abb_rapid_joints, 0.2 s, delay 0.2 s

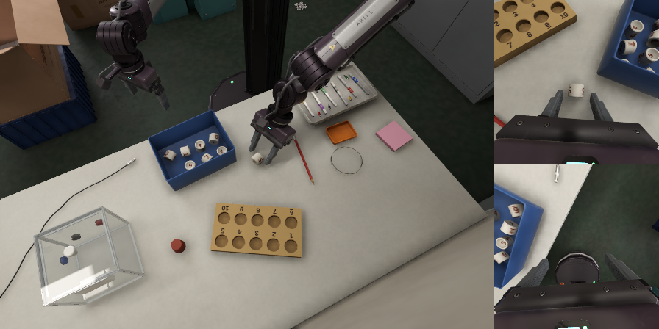R joints 26 -11 -17 77 -6 -105 25, 551 -38 95, 0 0 -100, 0 -100 0, 110. L joints 58 68 -92 97 -30 -18 92, 525 319 23, 46 -13 -88, -26 -97 0, 52. Torso joints 783. Camera 863 489 745, -36 -23 -90, -49 87 -3
T_ROB_R: MoveAbsJ [26.4,-10.5,-17.1,77.2,-5.6,-105.5,25.2], vmax, fine, tool0;
T_ROB_R: g_MoveTo 110.0;
T_ROB_L: MoveAbsJ [58.4,67.9,-91.6,96.9,-30.1,-18.1,91.6], vmax, fine, tool0;
T_ROB_L: g_MoveTo 52.1;
Set_torso [782.9];

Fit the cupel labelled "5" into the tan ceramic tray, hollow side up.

T_ROB_R: MoveAbsJ [26.5,-10.5,-17.1,77.1,-5.6,-105.4,25.2], vmax, fine, tool0;
T_ROB_L: MoveAbsJ [54.2,70.4,-93.0,99.1,-17.8,-18.7,87.2], vmax, fine, tool0;
